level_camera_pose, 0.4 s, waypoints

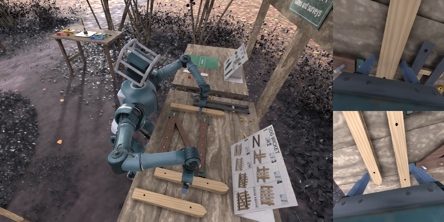R 114 777 350, 0 100 0, 24 0 97, 110. L 298 892 984, -1 100 0, 22 0 98, 70. Base. Camera 922, 1 68 73, 100 -2 0
R528694337500600500524500597110 L575723496499600500522500598070 B500500500

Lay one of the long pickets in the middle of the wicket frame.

L575723496499600500522500598019
